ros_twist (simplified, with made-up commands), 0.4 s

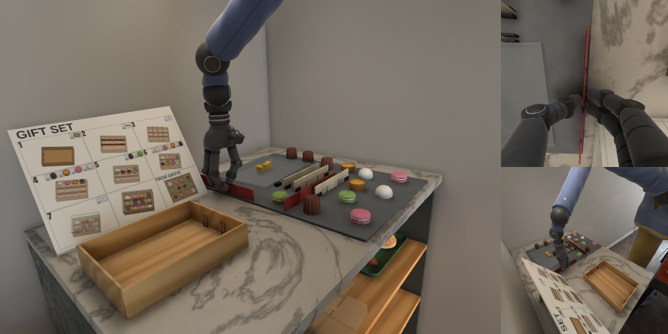R 219 -987 901, 1 0 -100, 83 56 0, 6, tips 0 -15 176, 15 13 178, -15 13 178. Base. Camera 308 -107 1225, -18 -94 -30, -98 21 -6

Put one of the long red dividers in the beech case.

twist: {linear: {x: 0.000, y: 0.000, z: 0.000}, angular: {x: 0.00, y: 0.00, z: 0.00}}
gripper: {position: 0.000}
thumb: {thumb_x: 0.000, thumb_y: 0.011, thumb_z: -0.001}
index: {index_x: 0.000, index_y: -0.011, index_z: 0.000}
middle: {middle_x: 0.000, middle_y: -0.011, middle_z: 0.000}
cmd_vel: {linear: {x: 0.000, y: 0.000}, angular: {z: 0.000}}
